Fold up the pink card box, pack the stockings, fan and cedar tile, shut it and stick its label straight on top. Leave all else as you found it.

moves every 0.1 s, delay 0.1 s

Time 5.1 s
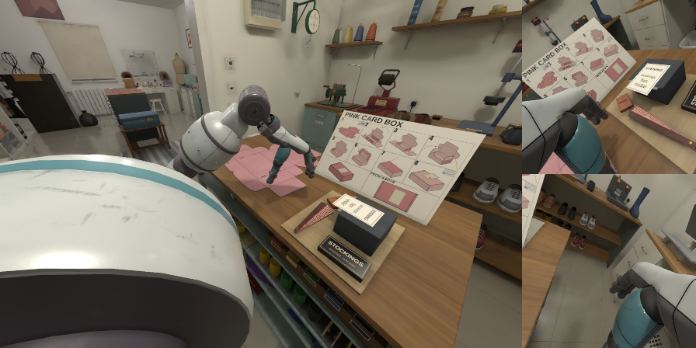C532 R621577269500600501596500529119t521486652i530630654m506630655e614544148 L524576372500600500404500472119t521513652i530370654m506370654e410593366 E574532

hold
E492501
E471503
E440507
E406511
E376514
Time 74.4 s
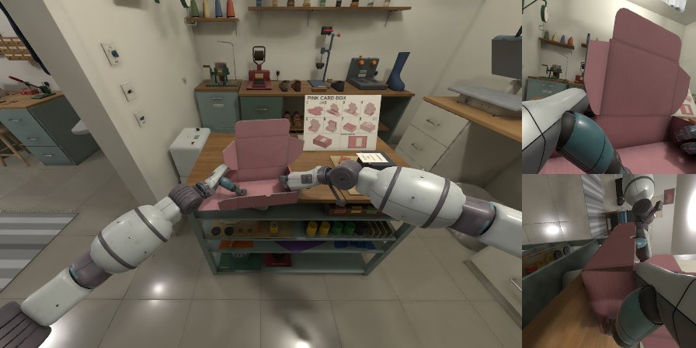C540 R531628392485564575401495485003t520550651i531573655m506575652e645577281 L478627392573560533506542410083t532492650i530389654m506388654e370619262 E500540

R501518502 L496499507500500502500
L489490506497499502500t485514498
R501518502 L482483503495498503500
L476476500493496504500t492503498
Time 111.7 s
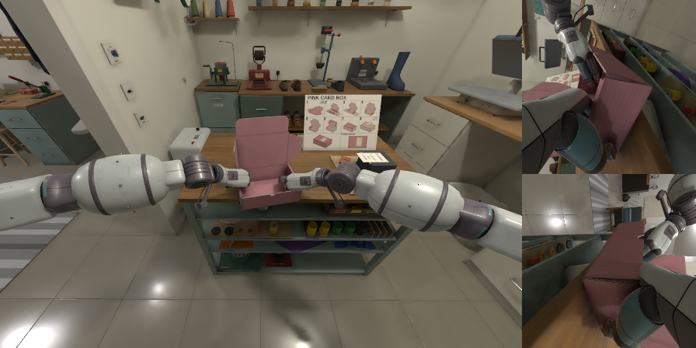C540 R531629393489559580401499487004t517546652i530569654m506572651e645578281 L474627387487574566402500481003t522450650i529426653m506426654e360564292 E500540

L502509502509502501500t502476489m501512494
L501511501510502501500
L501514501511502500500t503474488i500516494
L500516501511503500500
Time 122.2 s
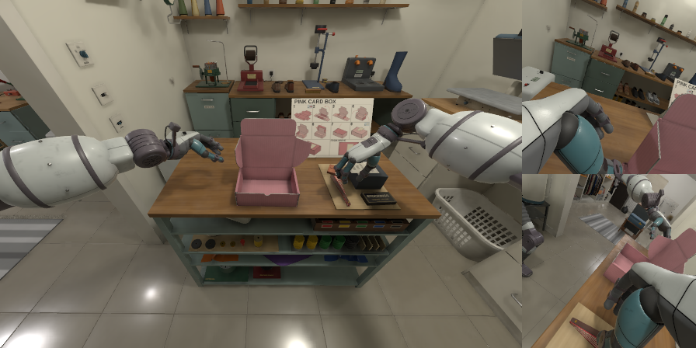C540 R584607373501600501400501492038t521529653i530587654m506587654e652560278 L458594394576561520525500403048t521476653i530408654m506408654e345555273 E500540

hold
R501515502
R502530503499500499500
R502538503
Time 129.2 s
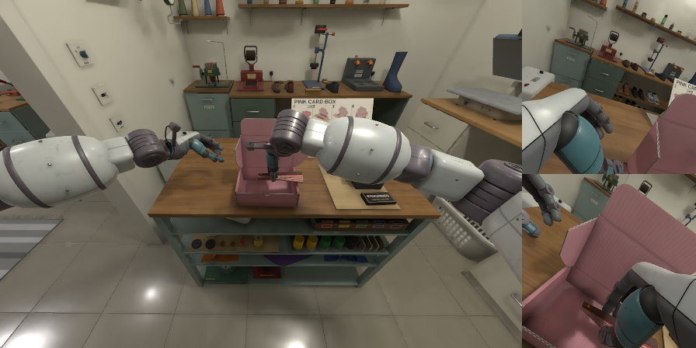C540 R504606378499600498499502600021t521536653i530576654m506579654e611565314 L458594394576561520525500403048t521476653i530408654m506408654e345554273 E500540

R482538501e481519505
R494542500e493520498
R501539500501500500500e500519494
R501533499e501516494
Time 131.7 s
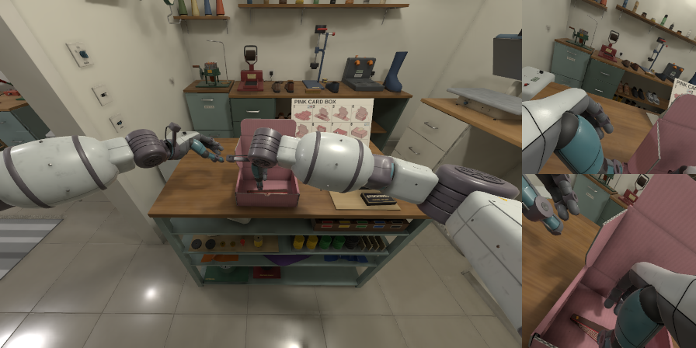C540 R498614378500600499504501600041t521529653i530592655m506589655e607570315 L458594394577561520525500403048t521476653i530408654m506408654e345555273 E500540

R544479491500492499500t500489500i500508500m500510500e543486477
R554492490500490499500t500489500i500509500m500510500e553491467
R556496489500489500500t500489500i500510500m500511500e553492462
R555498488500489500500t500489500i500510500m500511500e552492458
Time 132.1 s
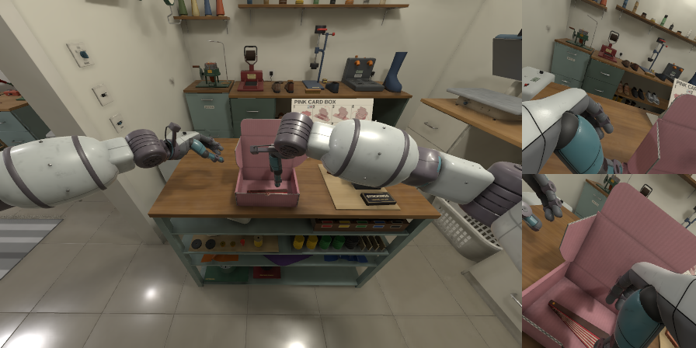C540 R515606375502600500492500600067t521515653i530602655m505602655e622563308 L458594394577561520525500403048t521476653i530408654m506408654e345555273 E500540

R555496488500489500500t500489500i500511500m500511500e550489455
R555496488501490500500t500489500i500511500m500510500
R555497489501490499500t500489500i500511500m500510500
R555498489500489499500t500489500i500510500m500510500
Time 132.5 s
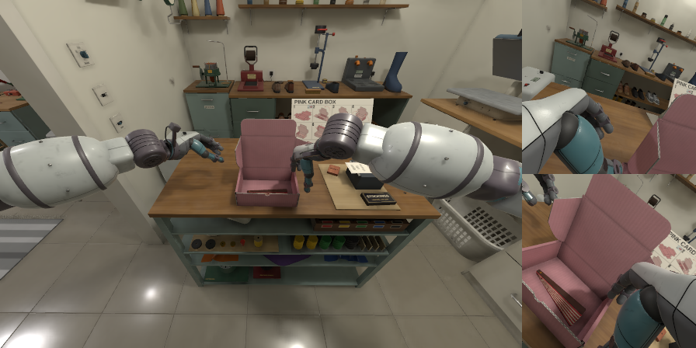C540 R538604370502600502477498597096t521500653i530616655m505616655e642560290 L458594394577561520525500403048t521476653i530408654m506408654e345555273 E500540

R555498490500488500500t500490499i500508500m500511500e536486450
R554499491501485500500t501490498i500509498m500511499e533484449
R552499492501483499500
R547500495501482499500
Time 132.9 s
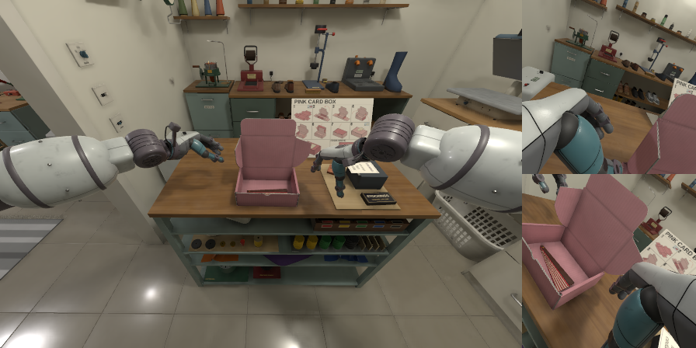C540 R562603366503600505456497590119t522486652i530630654m505631654e660553265 L458594394577561520525500403048t521476653i530408654m506408654e345555273 E500540

R542502497501481499500
R537503499501480499500
R535503500501480499500
R532503500501481499500
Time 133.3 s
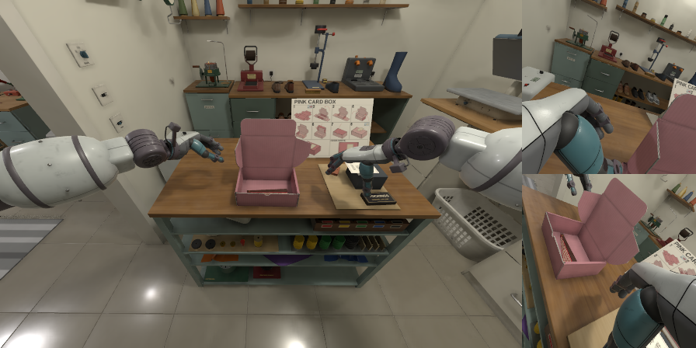C540 R576604365504600508435496576119t522484651i530631653m505632654e664551255 L458594394577561520525500403048t521476653i530408654m506408654e345555273 E500540

R531503500501481499500
R529503500501481499500
R529504501501480499500
R529504501502480499500e501499497
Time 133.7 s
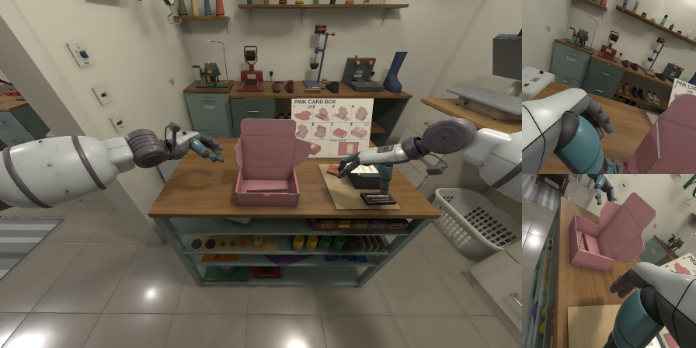C540 R589605365503599511417496556119t522484651i530631653m505632654e666551250 L458594394576561520525500403048t521476653i530408654m506408654e345555273 E500540

R529504501502481499500e500498500
R529503501502481498500
R529503501501481498500
R529503501501480498500
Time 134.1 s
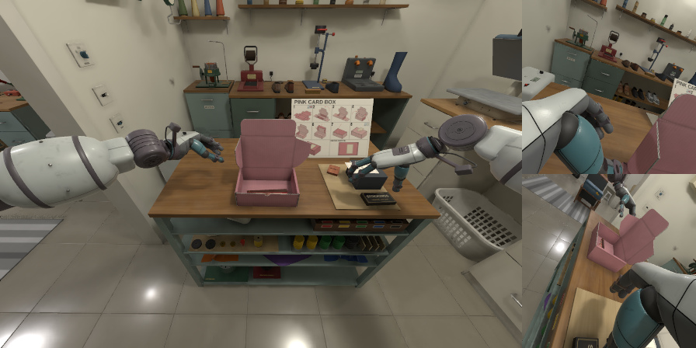C540 R601607366501599515405496531119t522484651i530631653m505632654e667551249 L458594394576561520525500403048t521476653i530408654m506408654e345555273 E500540

R529504501501480498500
R529504501501481499500
R527503501501482499500
R517502500501488499500
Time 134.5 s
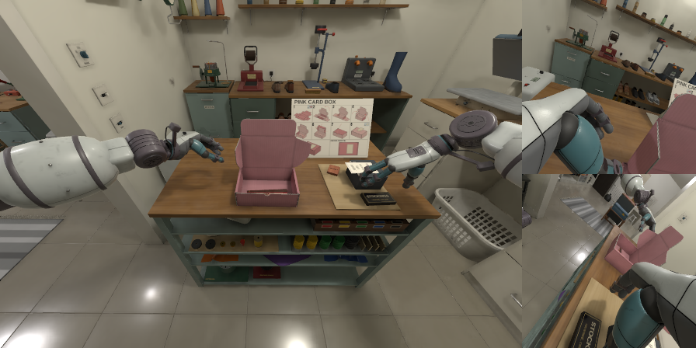C540 R613608367497598517400497504119t522484651i530631653m505632654e666552252 L458594394576561520525500403048t521476653i530408654m506408654e345555273 E500540

R506502500
hold
hold
R501515500499501498500
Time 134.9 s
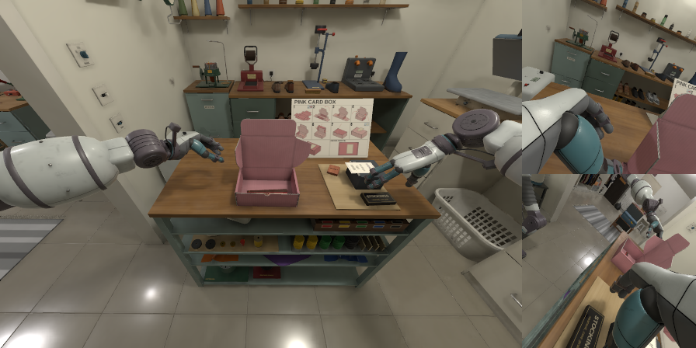C540 R616608367497598518400497496119t522484651i530631653m505632654e665553254 L458594394576561520525500403048t521476653i530408654m506408654e345555273 E500540

R503530500499501498500e499504502
R503537500499501498500e498507504
R503532501e499505501
R501528500
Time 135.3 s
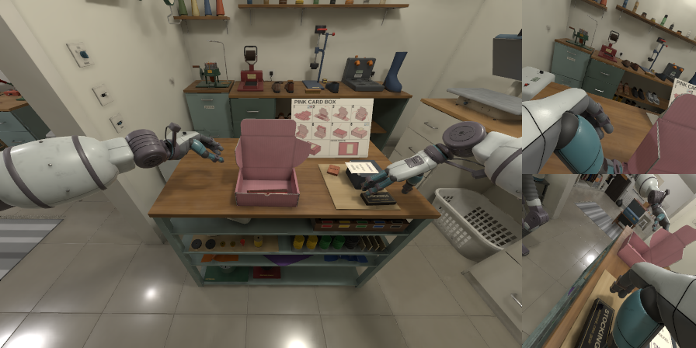C540 R616619367499599517400500498119t522484651i530631653m505632654e664555254 L458594394576561520525500403048t521476653i530408654m506408654e345555273 E500540

R500523499500500500500
R500517499
R500513499
R500507500
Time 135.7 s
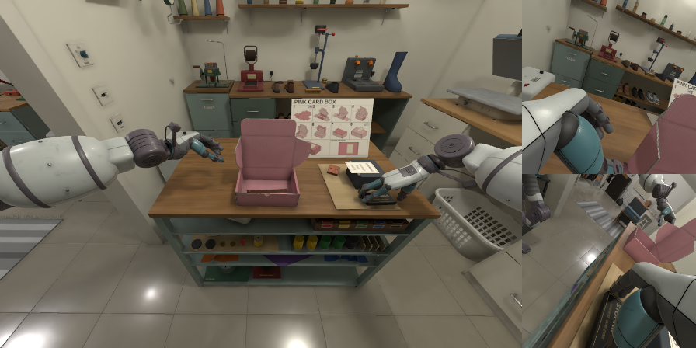C540 R617628367499599517400500498119t522484651i530631653m505632654e664557255 L458594394576561520525500403048t521476653i530408654m506408654e345555273 E500540

R500503500
hold
Rt500503501i500497501m500498501
Rt500506502i500494502m500495501
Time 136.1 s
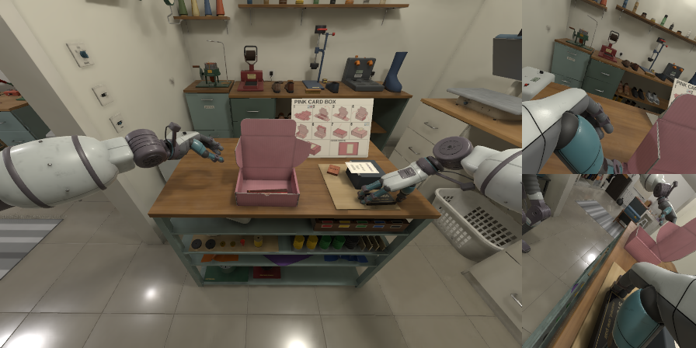C540 R617629367499599517400500498119t522484651i530631653m505632654e664558255 L458594394576561520525500403048t521476653i530408654m506408654e345555273 E500540

Rm500495500
Ri500496500m500495500
Rt500498499i500501499m500495500
Rm500495500
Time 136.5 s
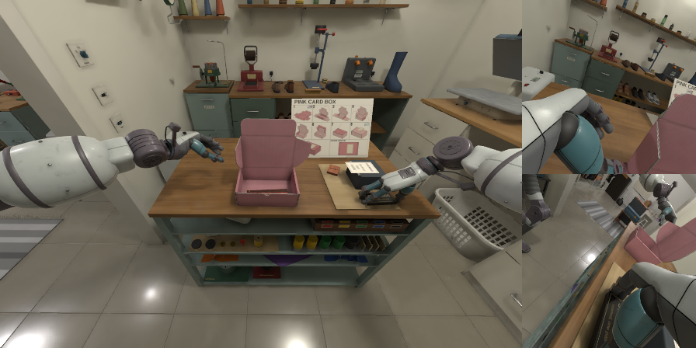C540 R617629367499599517400499498117t522487652i530624655m506625654e664558255 L458594394576561520525500403048t521476653i530408654m506408654e345555273 E500540

Rm500495500
Rt500499500m500495500
Rm500495500
Rt500513503i500501500m500499500
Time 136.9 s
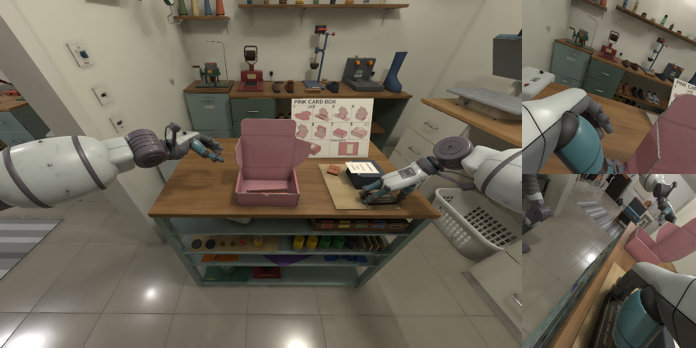C540 R617629367499599517400499498117t522484651i529624655m506620654e664558255 L458594394576561520525500403048t521476653i530408654m506408654e345555273 E500540

Rt500521504i500497501m500499500
Rt500525504i500492502m500495500
Rt499519503i500490502m500491500
Rt499516503m500490501
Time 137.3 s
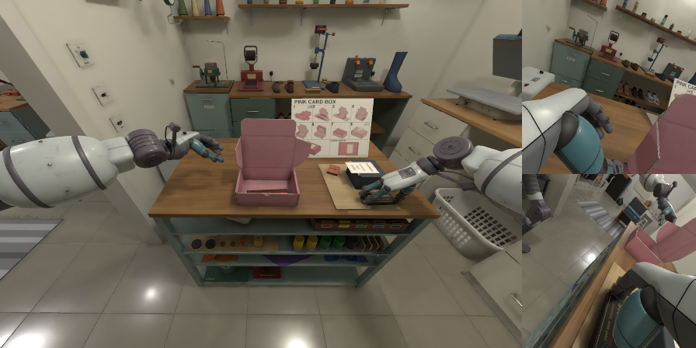C540 R617629367499599517400500498111t522492653i529624655m505623654e664558255 L458594394576561520525500403048t521476653i530408654m506408654e345555273 E500540

hold
hold
hold
R500491501
R500481502500500501500
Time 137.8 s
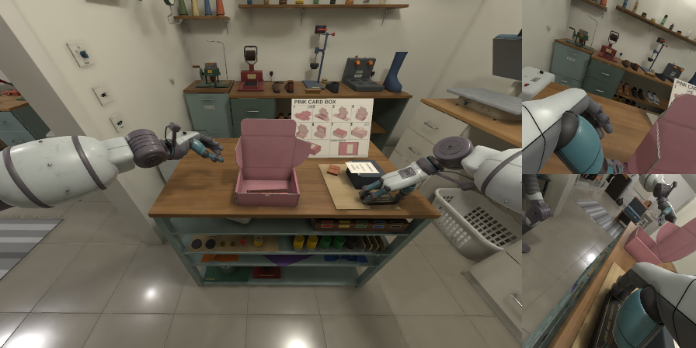C540 R617629367499599517400500498111t522492653i529623655m505622654e664558255 L458594394577561520525500403048t521476653i530408654m506408654e345555273 E500540

R500468502
R500461500
R499457500
R499461499e502487498
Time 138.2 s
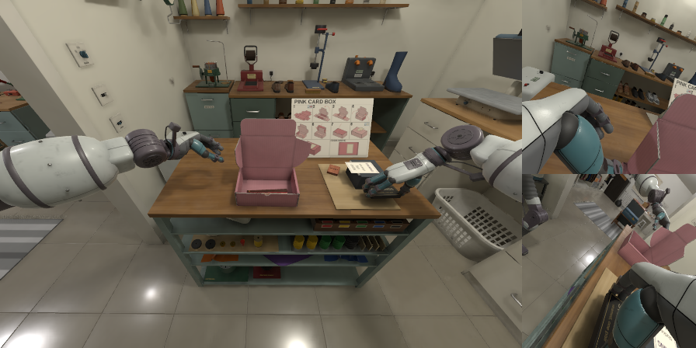C540 R617618367498599517400499498110t522491653i529623655m505622655e664555254 L458594394577561520525500403048t521476653i530408654m506408654e345555273 E500540

R500475500500500500500
R501490501
hold
hold
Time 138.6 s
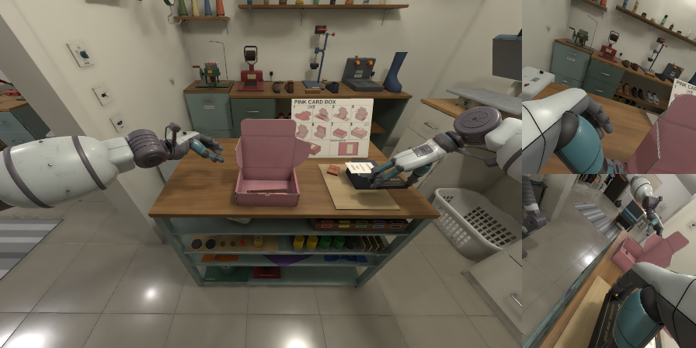C540 R617607367499599517400499498110t522491653i529623655m505622655e665552254 L458594394577561520525500403048t521476653i530408654m506408654e345555273 E500540

R476498499
R453496498
R439495498500501500500
R441494499e495502512
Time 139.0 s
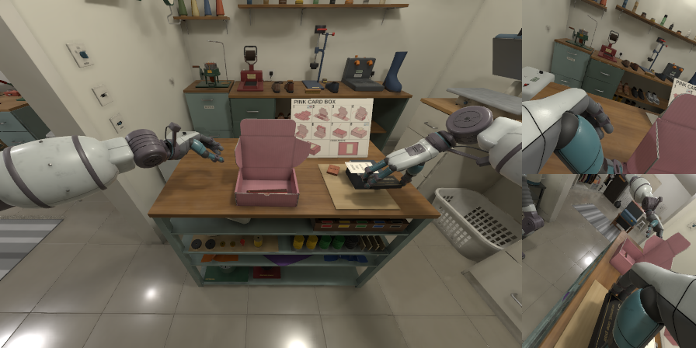C540 R607607367498599517400499498110t522491653i529622656m505622655e664553256 L458594394576561520525500403048t521476653i530408654m506408654e344555273 E500540

R441495499e494502514
R442495499501501501500e492501518
R441496500e490503521
R441497503500501500500e487505526
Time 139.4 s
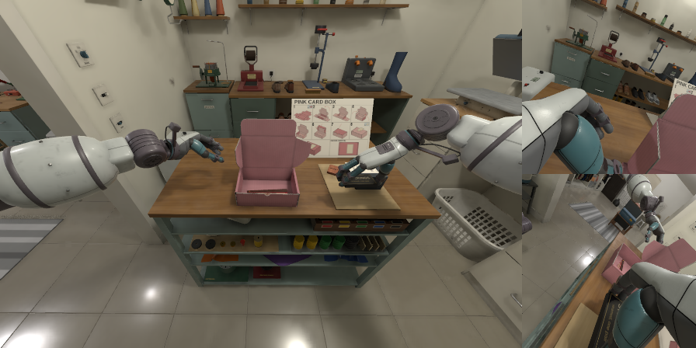C540 R584604366499599517400499500110t522491653i529622656m505622655e661554262 L458594394577561520525500403048t521476653i530408654m506408654e345555273 E500540

R441498507e483506531
R442500511e480507534
R444501515e477506536
R445503517500501501500e474507537
